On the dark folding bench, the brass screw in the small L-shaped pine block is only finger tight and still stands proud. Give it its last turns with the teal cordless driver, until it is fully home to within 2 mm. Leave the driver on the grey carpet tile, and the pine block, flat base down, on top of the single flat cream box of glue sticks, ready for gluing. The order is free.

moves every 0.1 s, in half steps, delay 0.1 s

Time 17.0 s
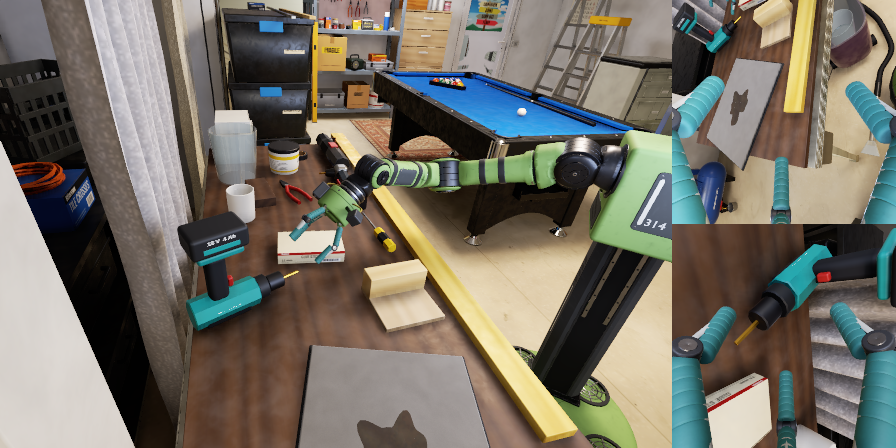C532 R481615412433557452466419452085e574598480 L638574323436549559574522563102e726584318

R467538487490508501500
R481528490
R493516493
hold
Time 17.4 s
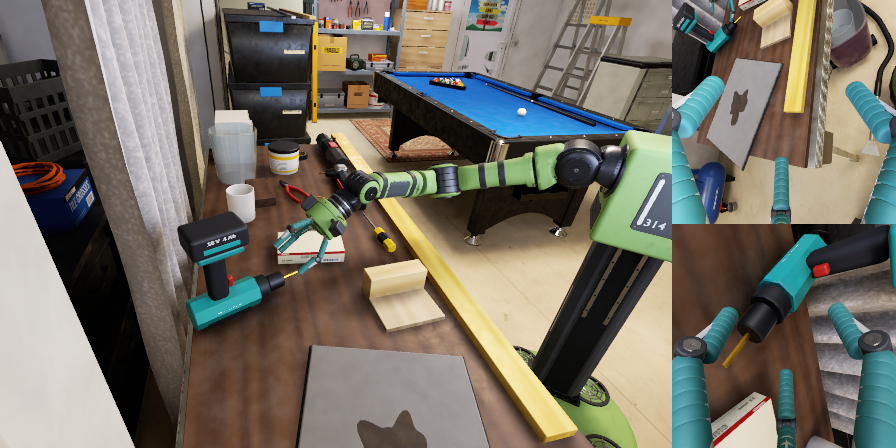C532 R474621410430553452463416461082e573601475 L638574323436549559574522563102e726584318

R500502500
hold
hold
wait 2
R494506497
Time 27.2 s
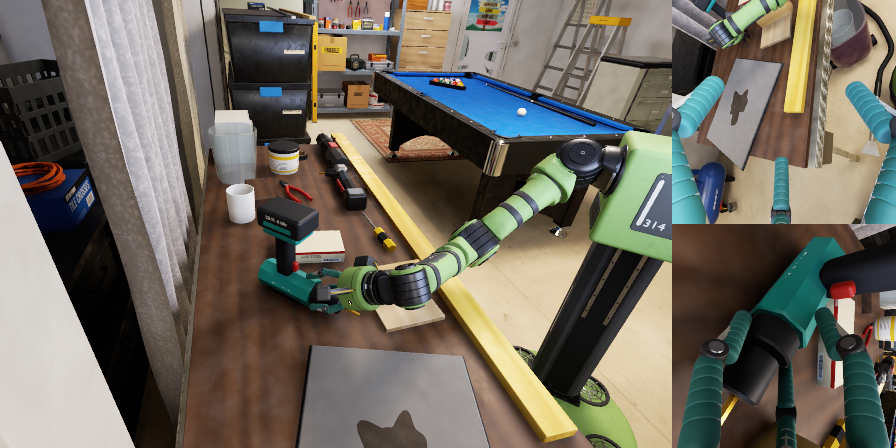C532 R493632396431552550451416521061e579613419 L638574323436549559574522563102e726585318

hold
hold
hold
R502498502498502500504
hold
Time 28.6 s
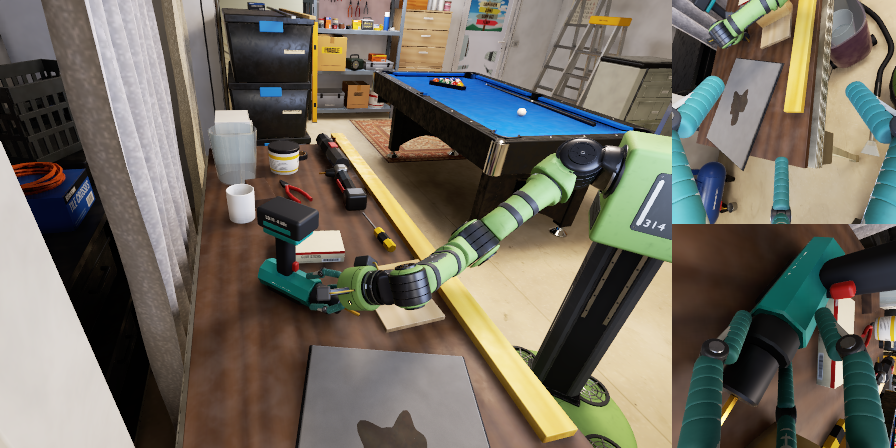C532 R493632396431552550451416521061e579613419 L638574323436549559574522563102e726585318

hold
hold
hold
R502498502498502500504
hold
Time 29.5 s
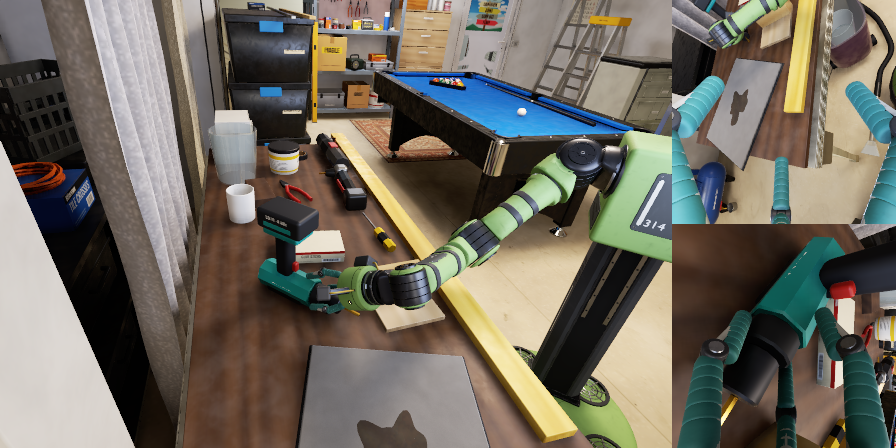C532 R493632396431552550451416521061e579613419 L638574323436549559574522563102e726585318

hold
R502498502498502500504
hold
hold
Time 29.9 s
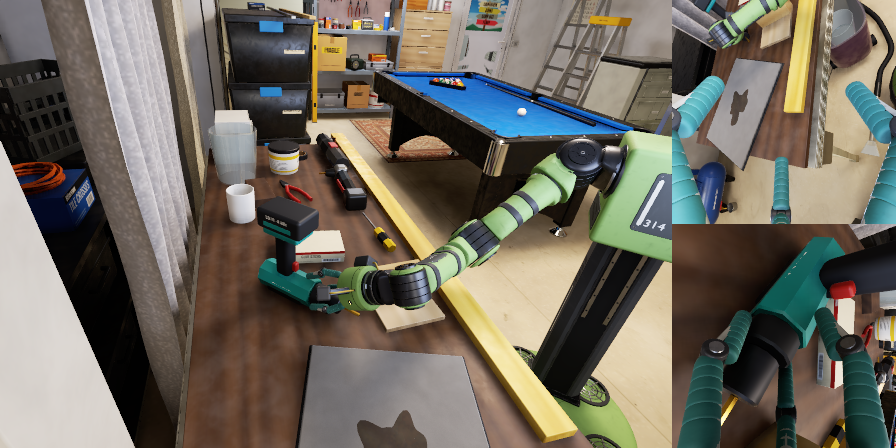C532 R493632396431552550451416521061e579613419 L638574323436549559574522563102e726585318

R502498502498502500490
hold
hold
hold
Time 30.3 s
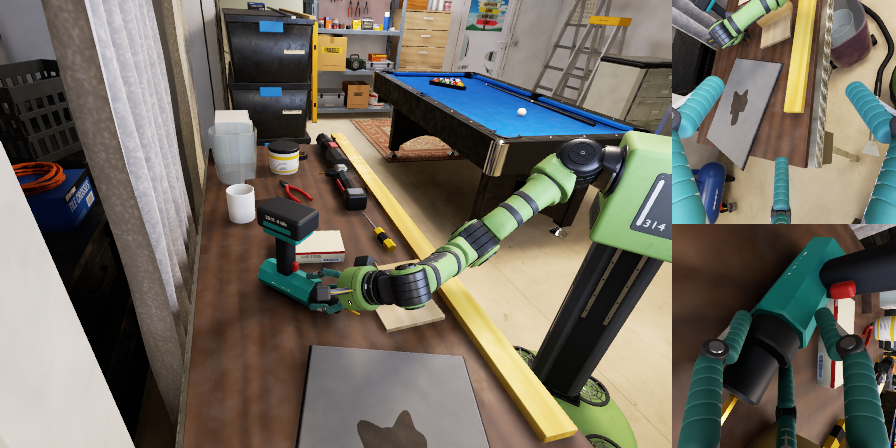C532 R493632396431552550451416521060e579613419 L638574323436549559574522563102e726585318

R502498502500502500504
hold
hold
R502498502498502500490
hold
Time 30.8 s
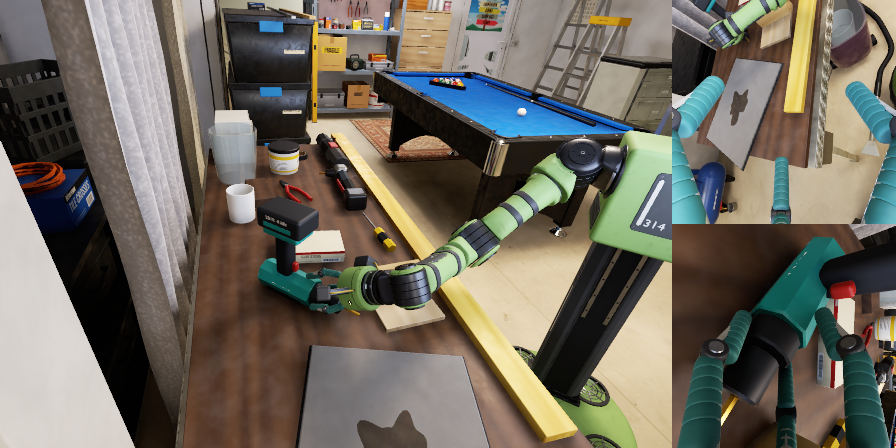C532 R493632396431552551451416521061e579613419 L638574323436549559574522563102e726585318

hold
hold
R502498502498502500504
hold
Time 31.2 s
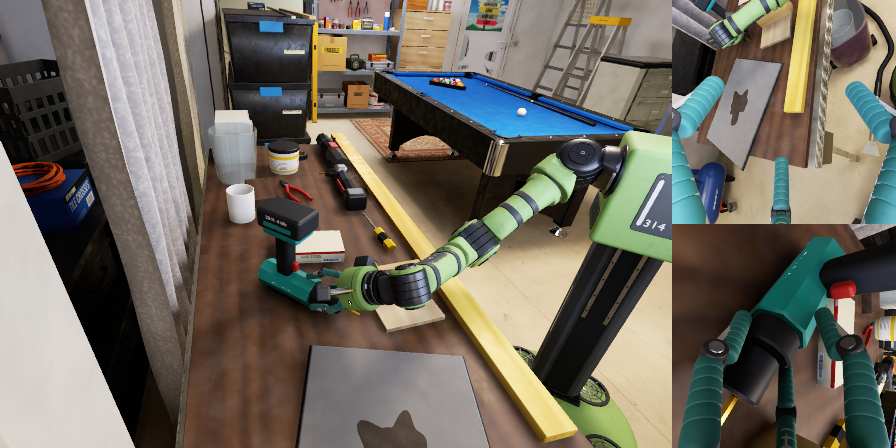C532 R493632396431552550451416521060e579613419 L638574323436549559574522563102e726585318

hold
R502498502498502500490
hold
hold
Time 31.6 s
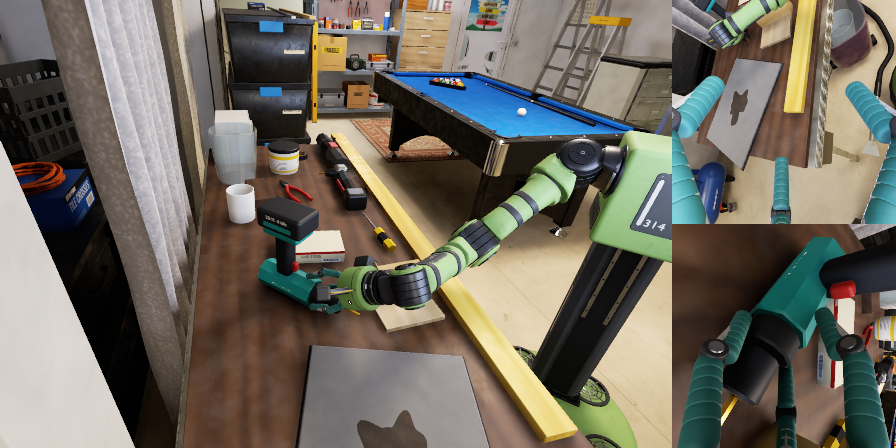C532 R493632396431552550451416521061e579613419 L638574323436549559574522563102e726585318

hold
R502498502500502500504
hold
hold
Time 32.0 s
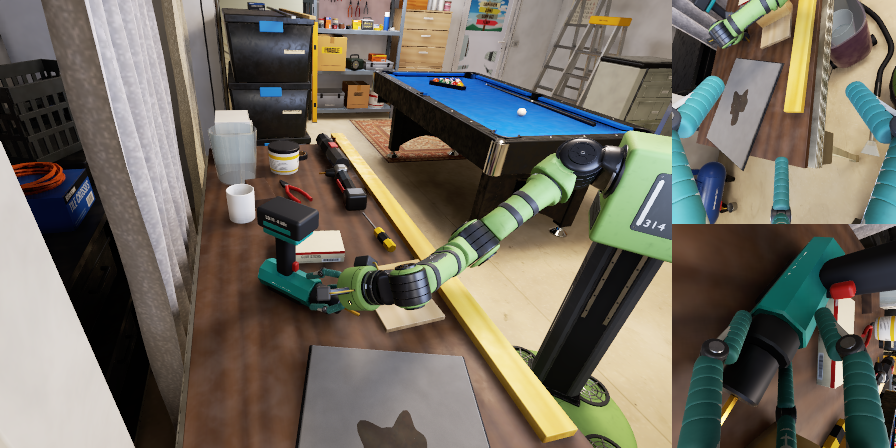C532 R493632396431552551451416521061e579613419 L638574323436549559574522563102e726585318

R502498502498502500490
hold
hold
hold
R502498502498502500504
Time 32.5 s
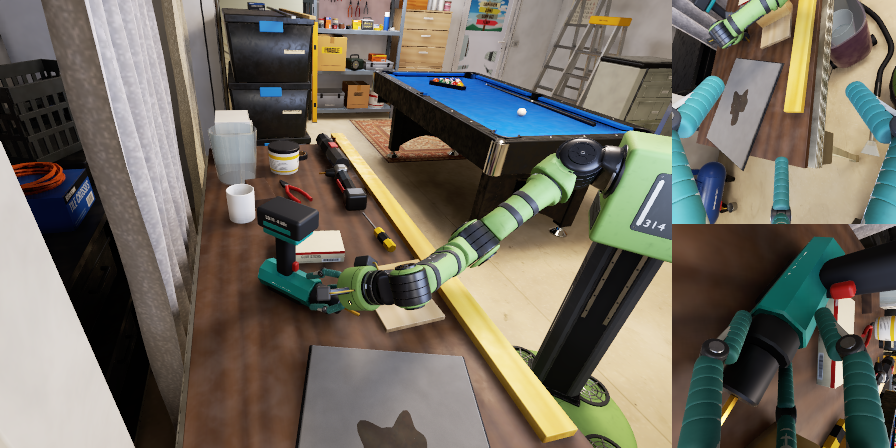C532 R493632396431552551451416521060e579613419 L638574323436549559574522563102e726585318

hold
hold
R502498502498502500490
hold
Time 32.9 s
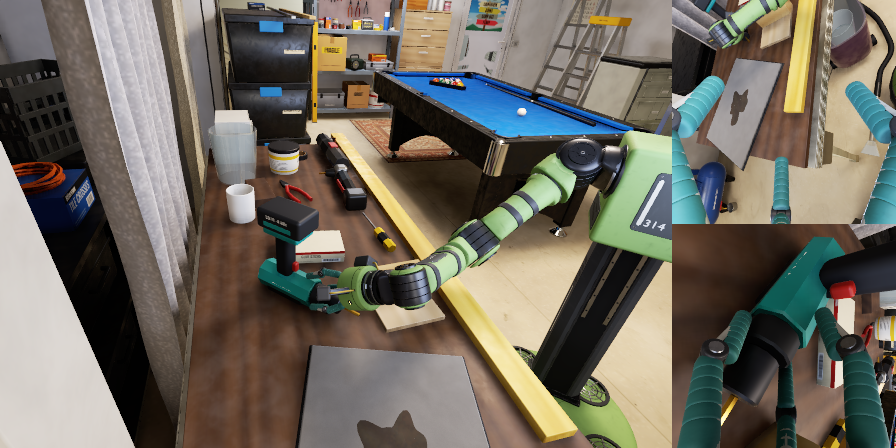C532 R493632396431552551451416521061e579613419 L638574323436549559574522563102e726585318

hold
hold
R502498502498502500504
hold
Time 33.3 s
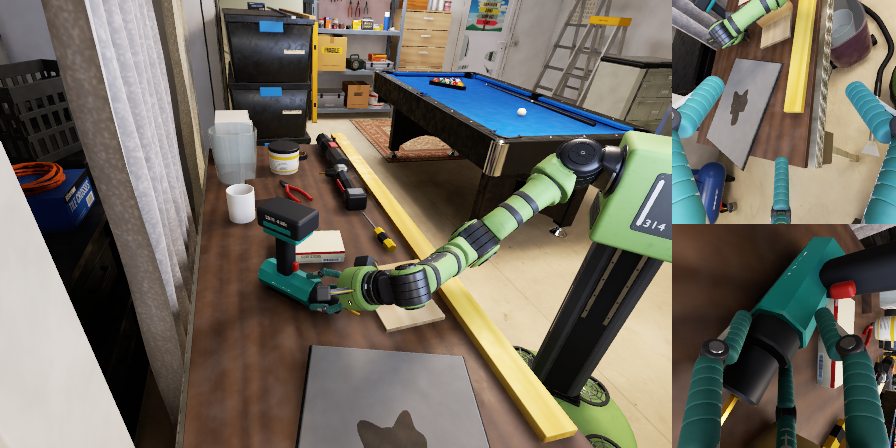C532 R493632396431552551451416521060e579613419 L638574323436549559574522563102e726585318

hold
R502498502498502500490
hold
hold
hold
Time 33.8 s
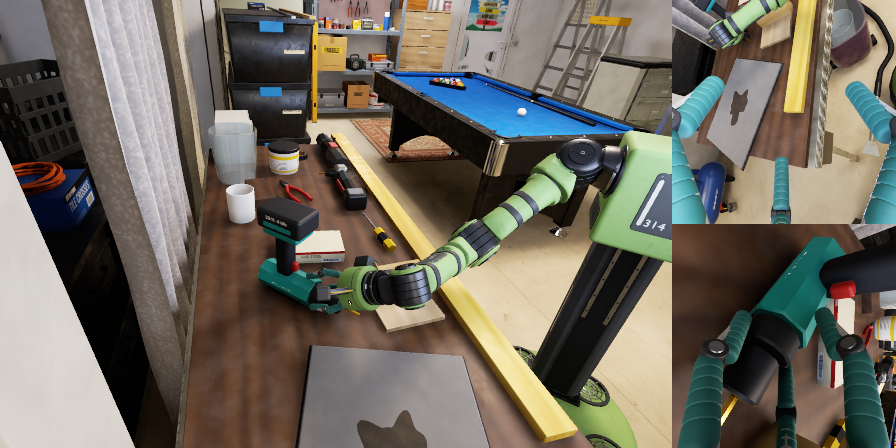C532 R493632396431552551451416521060e579613419 L638574323436549559574522563102e726585318

hold
R502498502500502500504
hold
hold
R502498502498502500490
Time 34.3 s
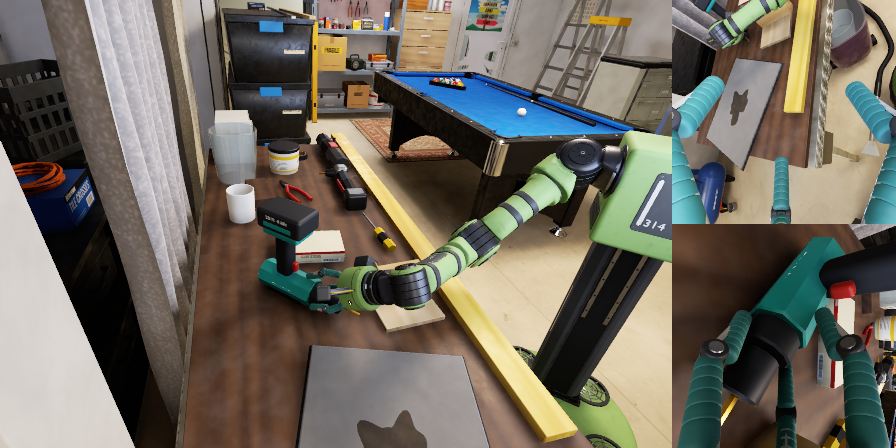C532 R493632396432552551451416521061e579613419 L638574323436549559574522563102e726585318

hold
hold
hold
R502498502498502500504
hold
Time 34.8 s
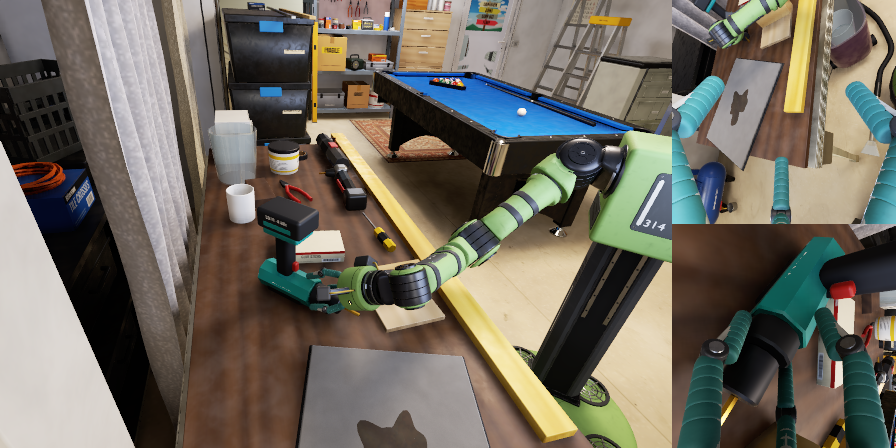C532 R493632396432552551451416521060e579613419 L638574323436549559574522563102e726585318

hold
R502498502498502500490
hold
hold
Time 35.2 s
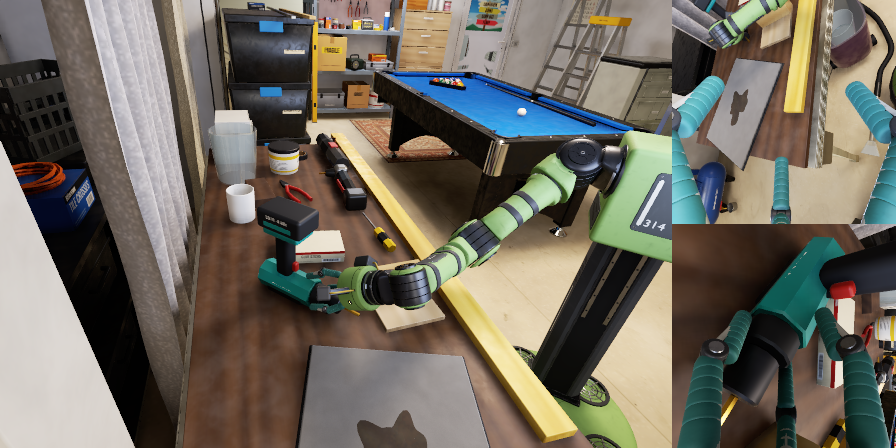C532 R493632396432552551451416521061e579613419 L638574323436549559574522563102e726585318

hold
R502498502498502500504
R502498502500502500522
hold
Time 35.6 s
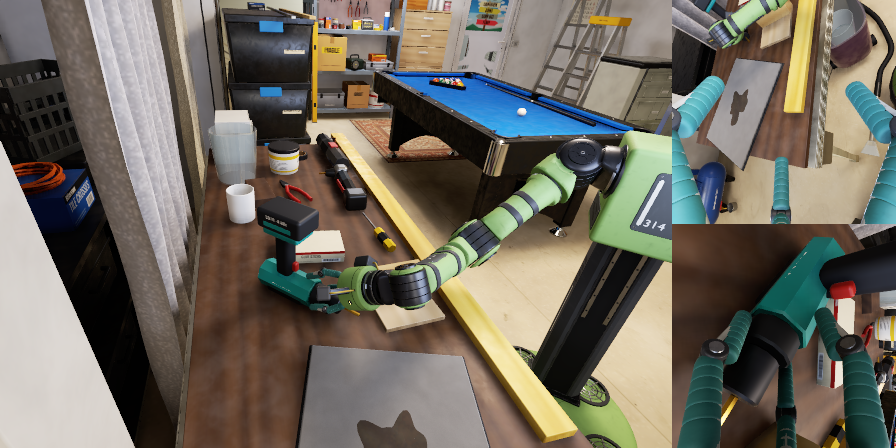C532 R493632396432553551451416521061e579613419 L638574323436549559574522563102e726585318

hold
hold
hold
R502494498
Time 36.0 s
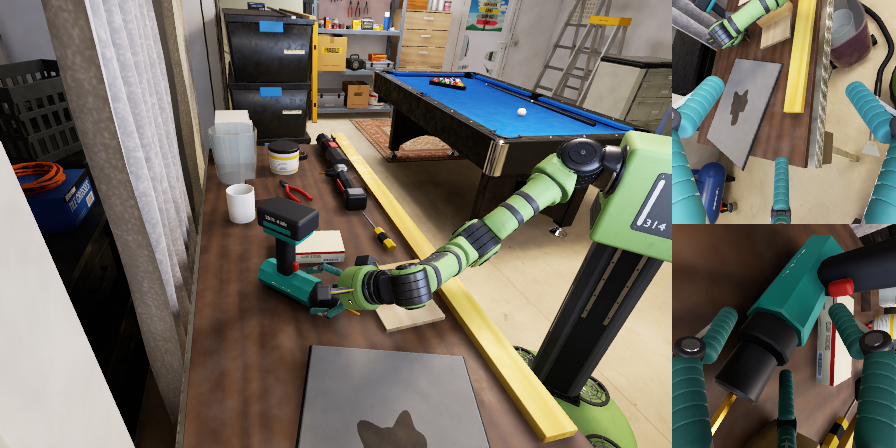C532 R494632397432552551451416521082e579612419 L638574323436549559574522563102e726585318

R508484495
R515462489
R524442482e508498481
R532426479498496500500e516506476
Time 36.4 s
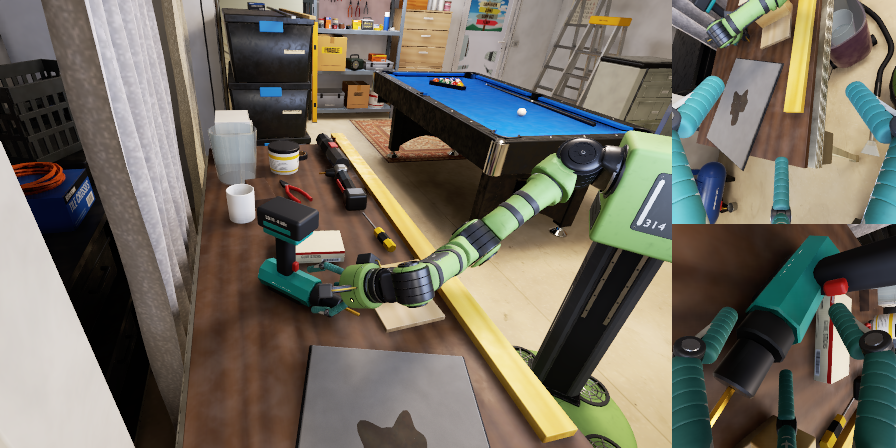C532 R495629396432553551451416521083e579612418 L638574323436549559574522563102e726585318

R539422482496492502493e524516478
R536436499494482505500e526536502
R528454518493472507487e529554529
R521472536493464509500e526566560
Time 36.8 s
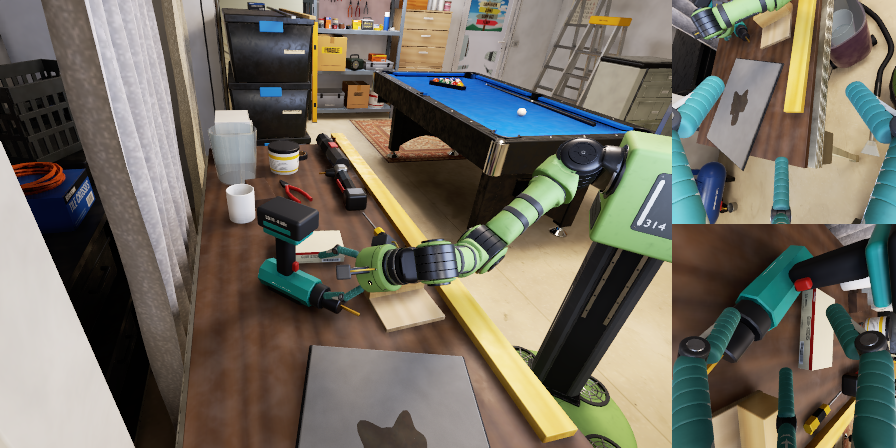C532 R501616392429553546450416520075e582615415 L638574323436549559575522563102e726584318

R516480545491460509500
R512486547489456507500
R508486547486456505500
R504488548486456505500
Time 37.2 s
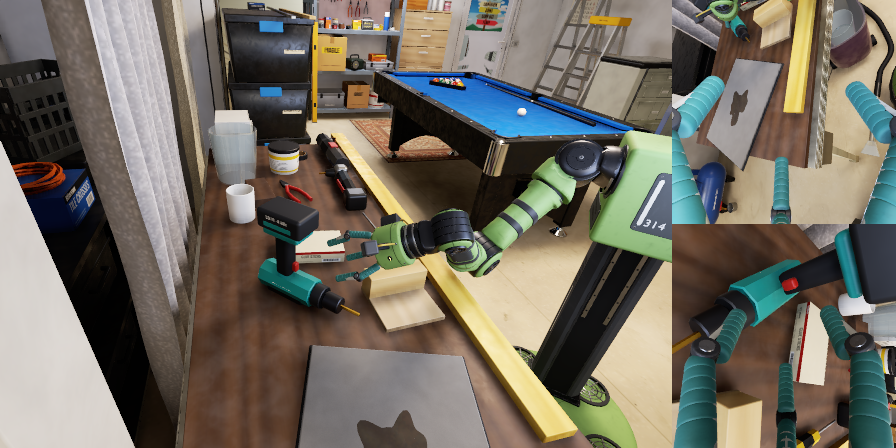C532 R504612399418552524450414514069e587626428 L638574323436549559575522563102e726585318

R502490546486456505500
R496492547486456505500e518524589
R494494545484456505500e520518587
R490494543485456507500
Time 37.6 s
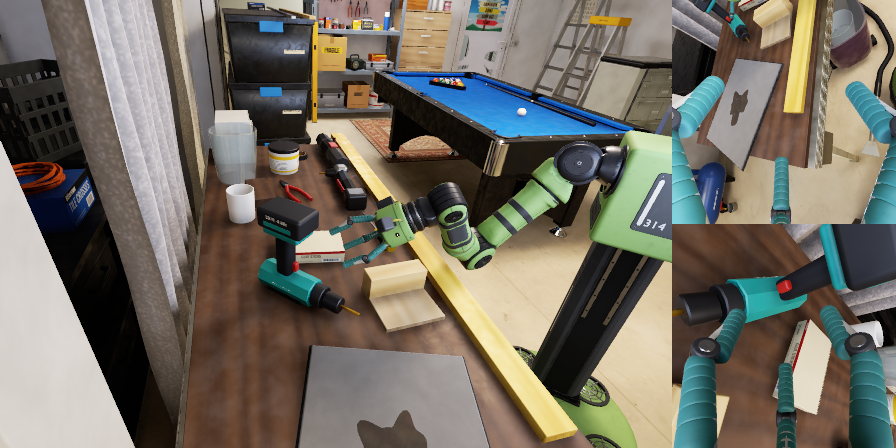C532 R505610408413550496450414507069e590632443 L638574323436549559575522563102e726585318

R488496541483456508500
R485500537483458510500
R483502534481458510500
R479504532479458510500
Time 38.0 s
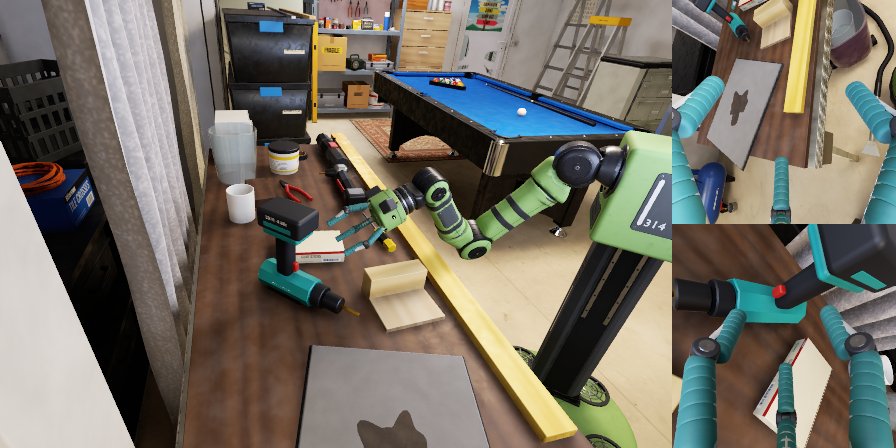C532 R503610415416544468453412503069e594634457 L638574323436549559574522563102e726585318

R477504530477460510500
R474506528475460510500
R474508526475460508500
R472512525472462507500
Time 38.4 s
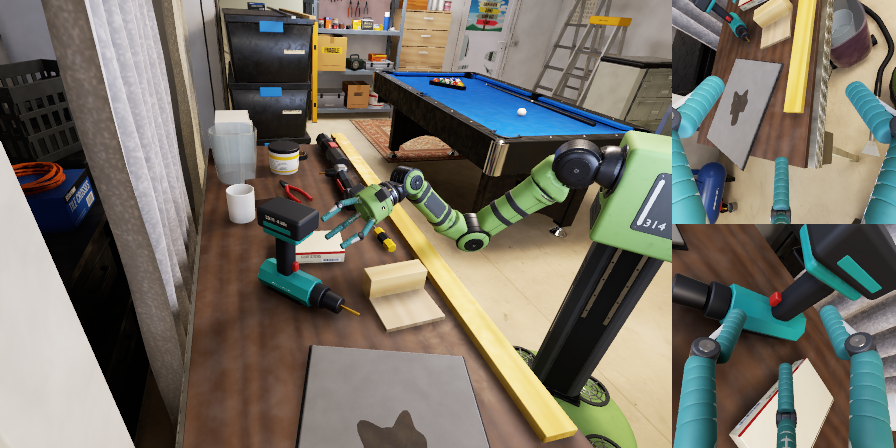C532 R499611421425533443457410503069e596634465 L638574323436549559574522563102e726585318

R468512523472462505500
R462516522468466505500
R457518518466472503500
R451522513464482501500
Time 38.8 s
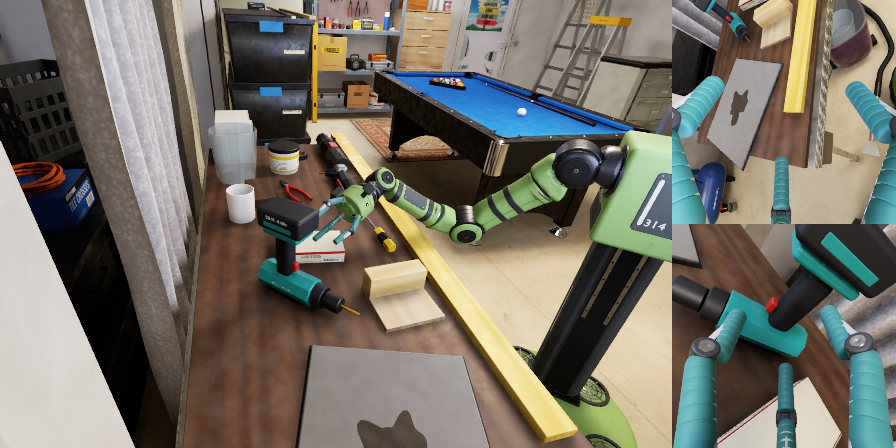C532 R493613425440519422459409509069e591629468 L638574323436549559574522563102e726585318

R446522505466492501500
R454518498472498501500
R465514491482500500500
R481508492
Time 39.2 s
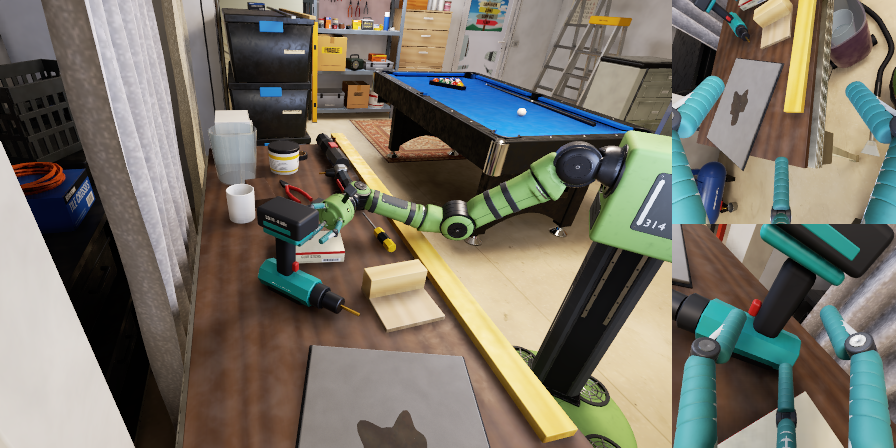C532 R484616426447501415459412524069e583623463 L638574323436549559574522563102e726585318

hold
R498502498
hold
hold
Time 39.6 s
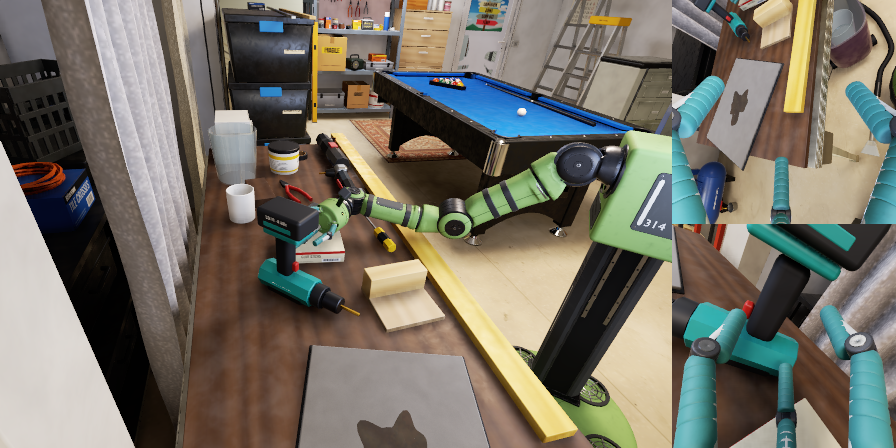C532 R482617425447498415459413528069e581621461 L638574323436549559574522563102e726585318

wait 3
R498502500
hold
hold
R500500500
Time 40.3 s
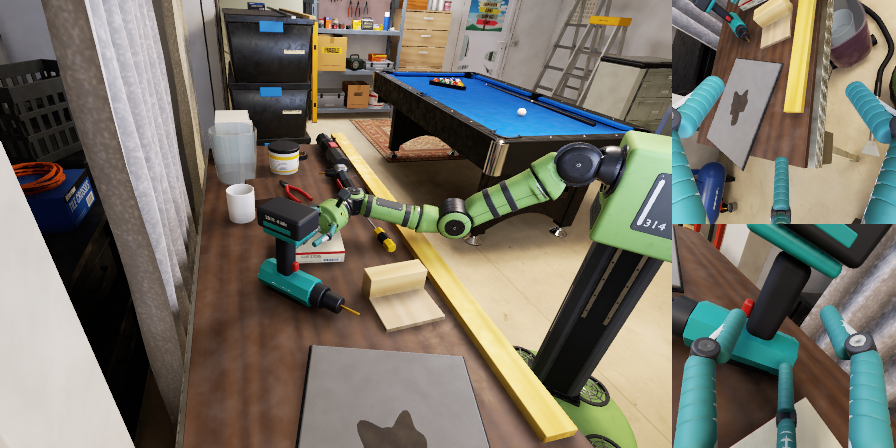C532 R481618425447499415458413528069e581621461 L638574323436549559574522563102e726585318

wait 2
R495500492
R488500481
R476498462
R467498449
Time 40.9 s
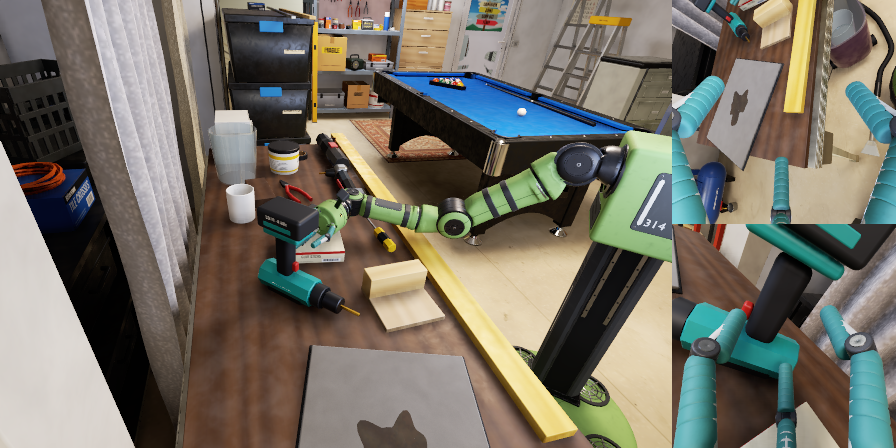C532 R480618423447499415458413527069e580620460 L638574323436549559574522563102e726585318

R463498443
R465498445
R470498453
R476498462500502500500
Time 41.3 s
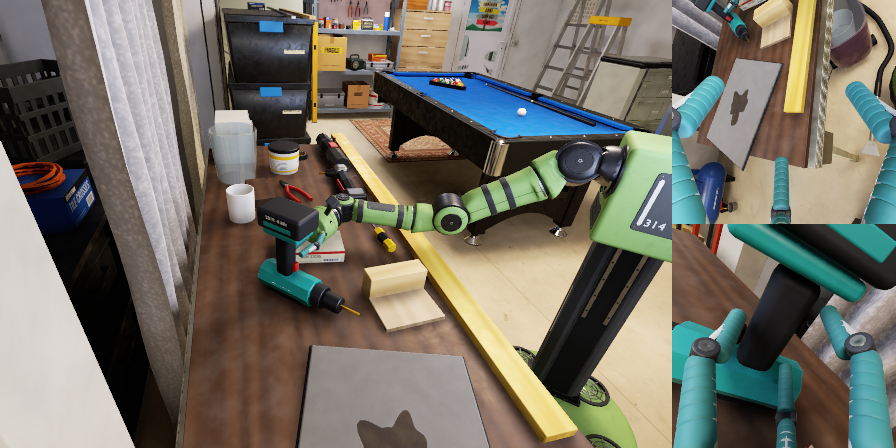C532 R474617413447498415459413528069e574614455 L638574323436549559574522563102e726585318

R483500473
R488500483
hold
hold
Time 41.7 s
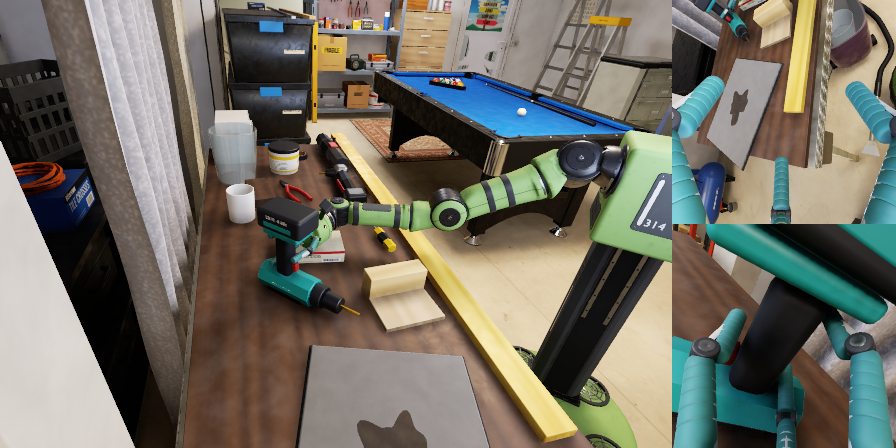C532 R471617409446498416459413528069e571609451 L638574323436549559574522563102e726585318

hold
R500500500500500500463
hold
hold
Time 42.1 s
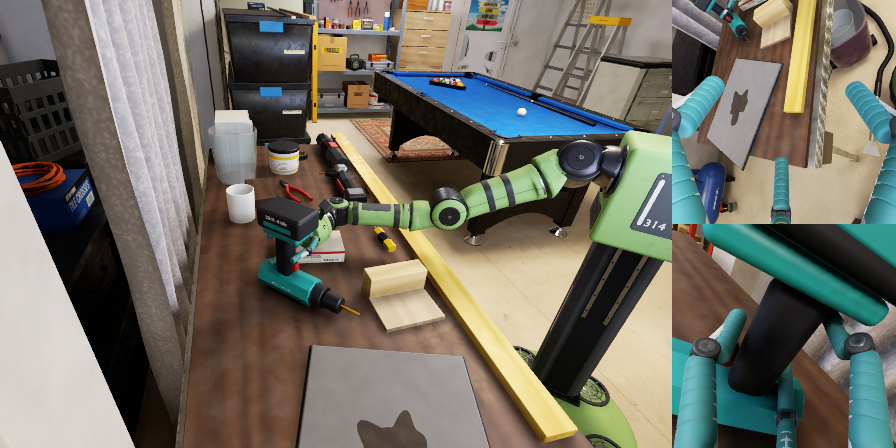C532 R471617409446498416459413528064e571608451 L638574323436549559574522563102e726585318

hold
hold
R498492500
R498484500
R498466500
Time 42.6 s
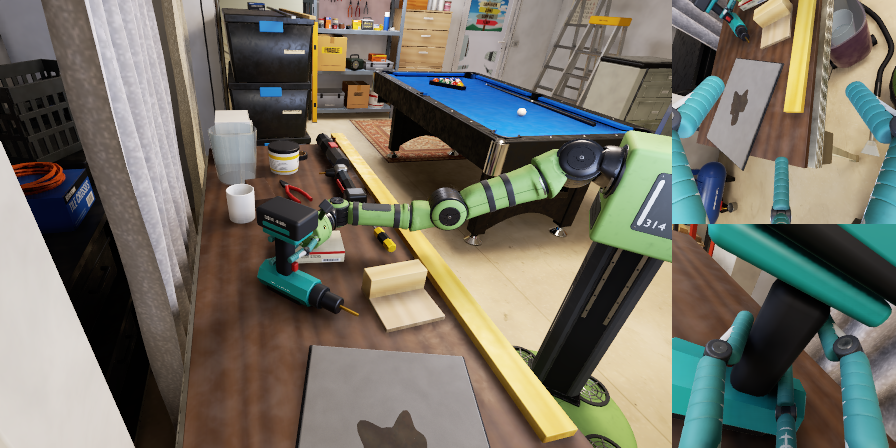C532 R471617408447498415459413528057e571609451 L638574323436549559574522563102e726585318

R500450502
R500440504
R505440506
R506452503
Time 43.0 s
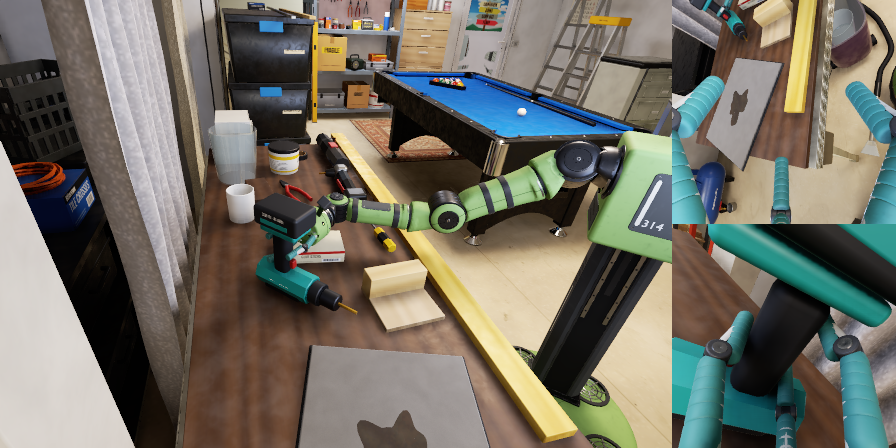C532 R470614408446500416458413526057e571610451 L637575323436550559575521563102e726585318

hold
hold
hold
R506486501
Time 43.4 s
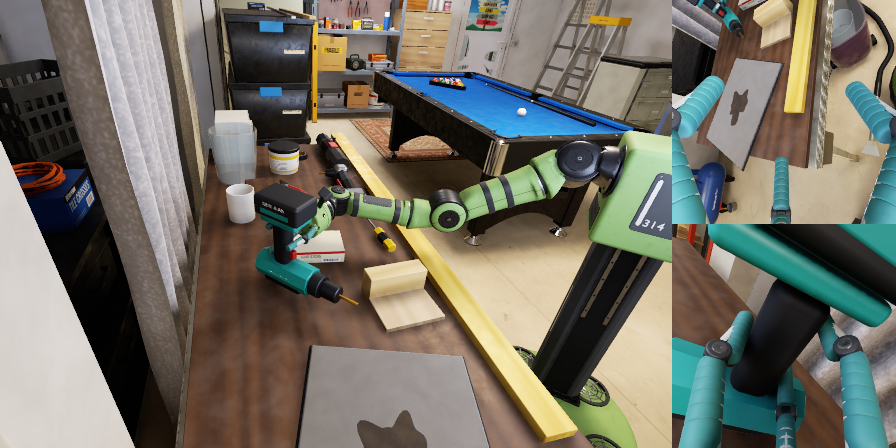C532 R470610408446499416459413527057e571610451 L637574323436549559575522563102e726584318

R506484501496500498500
R506484501496500496500
R509472507496502496500
R516458517496504498500
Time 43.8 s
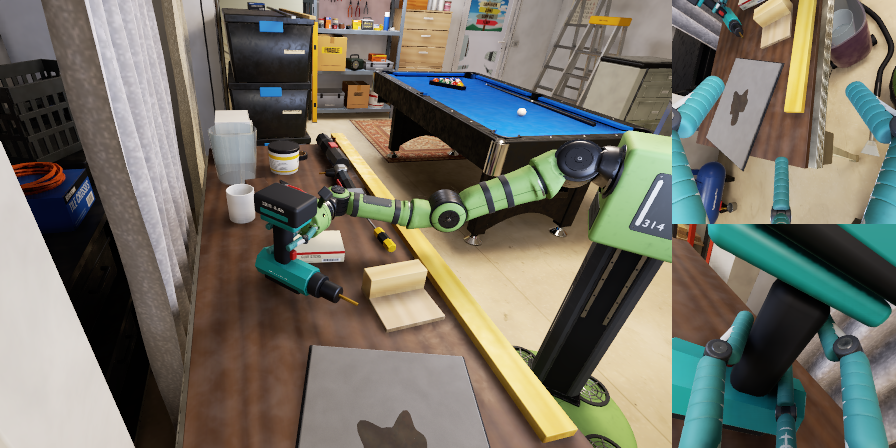C532 R470609408446499416459413527057e571610451 L637574323436549559575522563102e726584318

R529440535496510498500
R545430556494518501500
R563440579496526500500
R577456595496530502500
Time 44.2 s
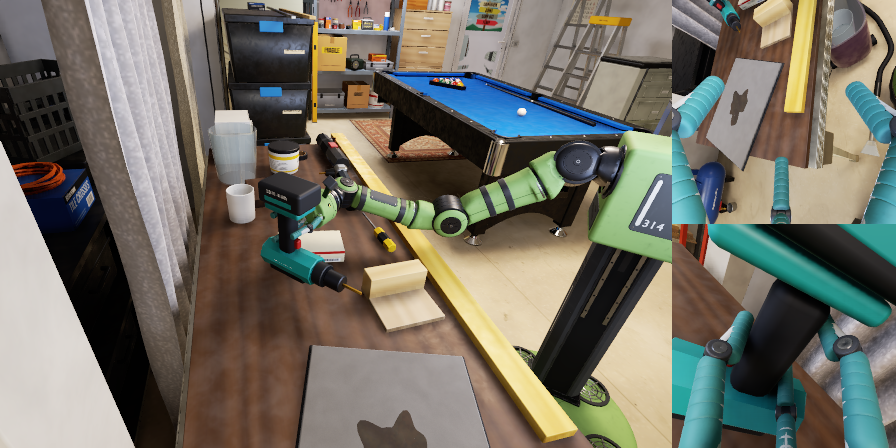C532 R473603414442500419459414529057e576617455 L637574323436549559575522563102e726585318

R584472609496534502500
R585480615496536502500
R585482615496536502500
R585484615496536502500
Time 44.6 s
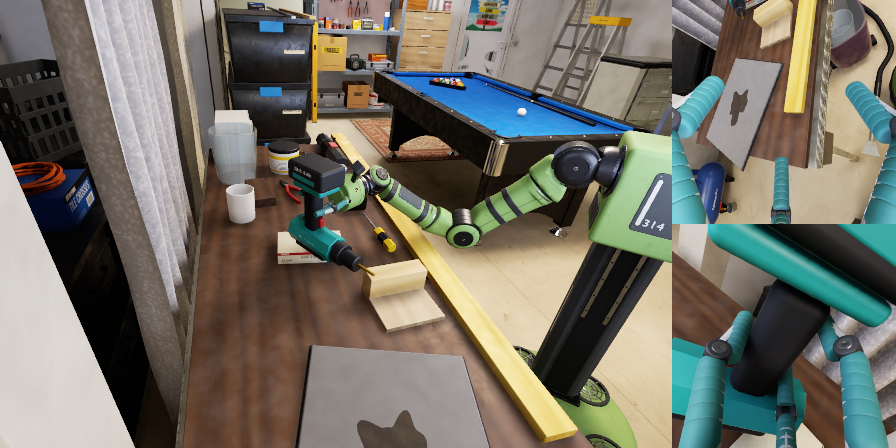C532 R487600432427500432466414537057e591631463 L637574323436549559575522563102e726585318

R587484615496536502500
R587486615498538502500
R584488611498536502500
R580494605498534502500
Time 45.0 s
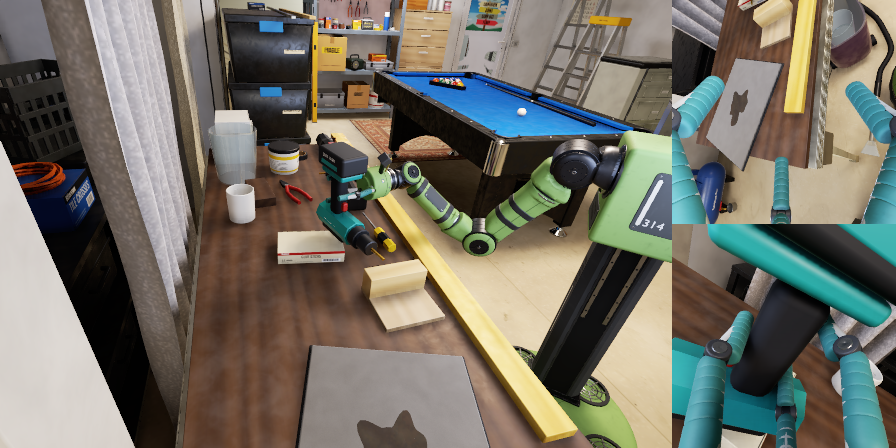C532 R501600452414500450475413543057e607639467 L637574323436549559575522563102e726584318

R564510586496528502500
R548532564496522500500
R527554536498514500500
R513568515
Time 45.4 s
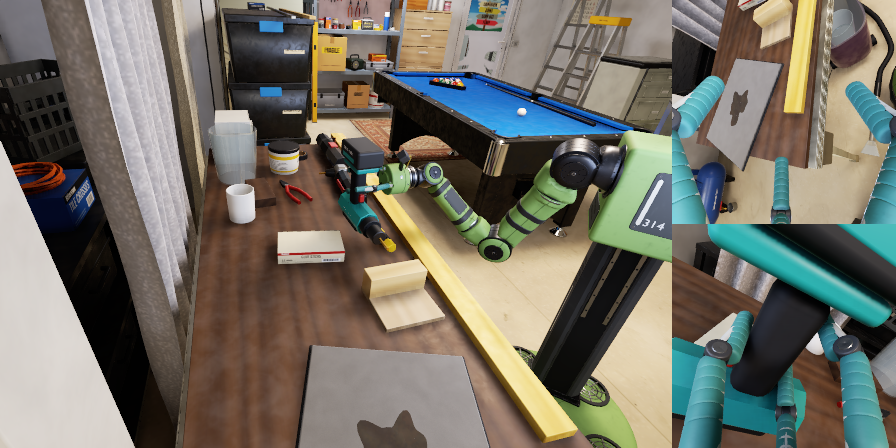C532 R513603468406499466483413547057e620644467 L637574324436549559575522563102e726585318

R506564501
R504550498
R506528499
R506512499
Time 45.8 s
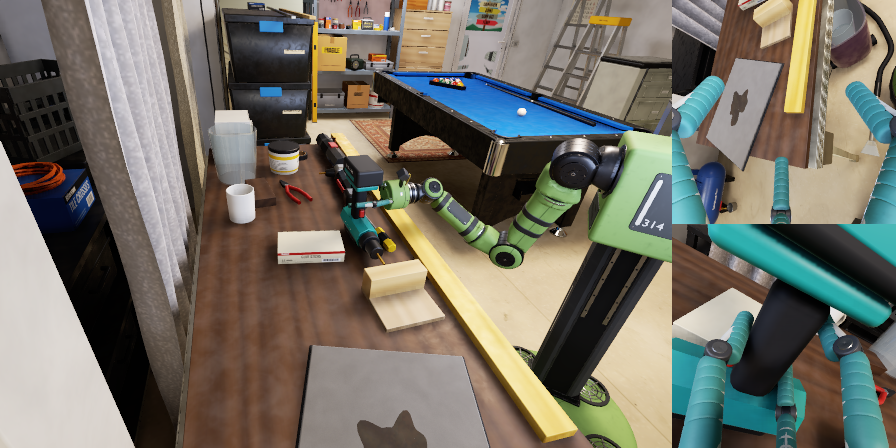C532 R514616470405500469485413547057e627646463 L637574323436550559575522563102e726585318

hold
L504500500
hold
hold
R502504498502500500510
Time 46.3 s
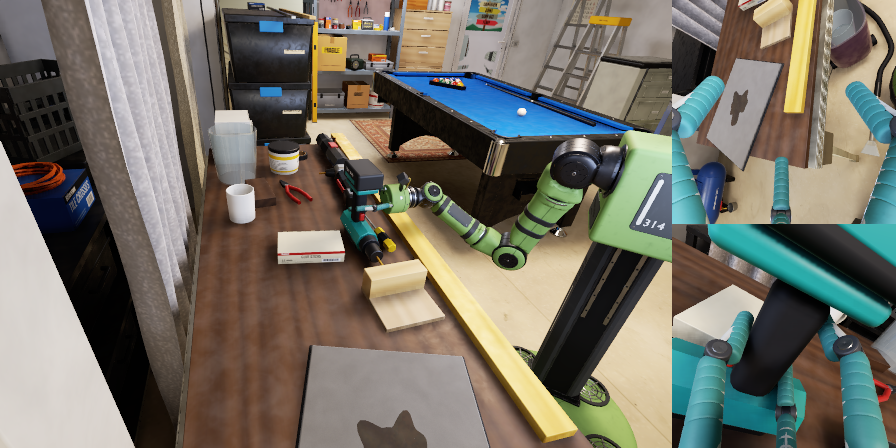C532 R514617470405499469486413548057e627646462 L638574324436549559574522563102e726585318

R502502498502500500503
R500502498
R498506500500500498508
hold
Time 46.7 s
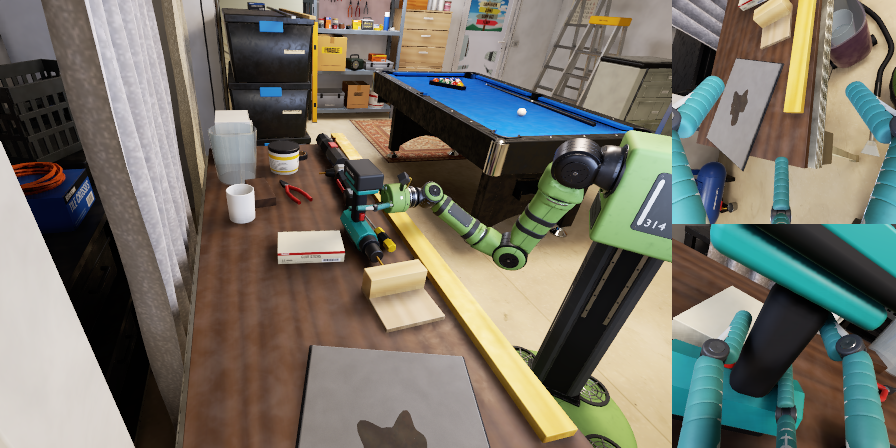C532 R515617470405498469487413547060e627646462 L638574323436549559574522563102e726585318

hold
hold
R502502502
R510502503
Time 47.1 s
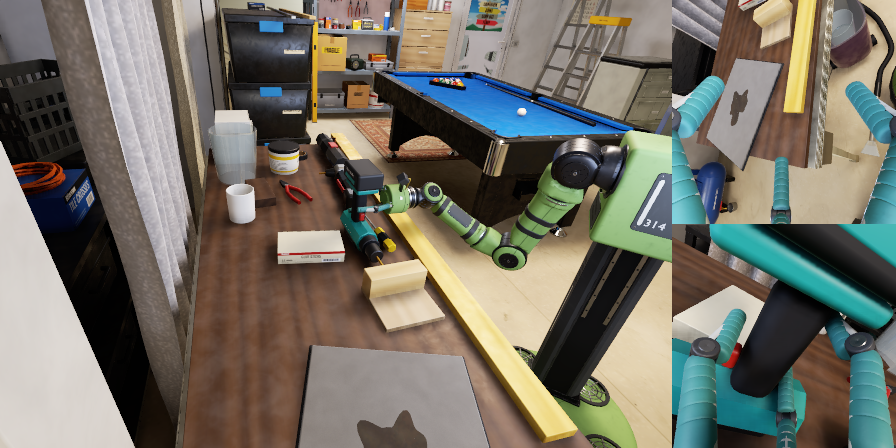C532 R514617470405498469486413548069e627646462 L638574323436549559574522563102e726585318

R523502508
R543502514
R562500518502500500500
R566500518510500503500
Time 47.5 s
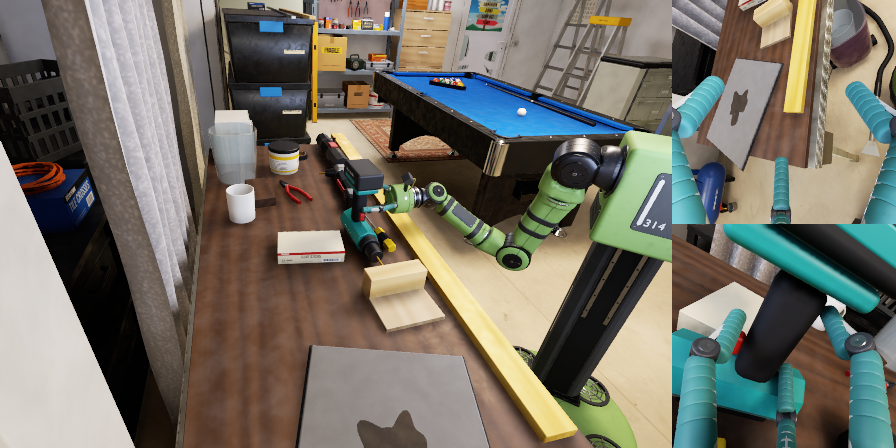C532 R519618472405498469486413547069e630647462 L638574323436549559574522563102e726585318

R560500515519500506500
R541502506529500511500
R526502500537500513504
R516500495543500514500
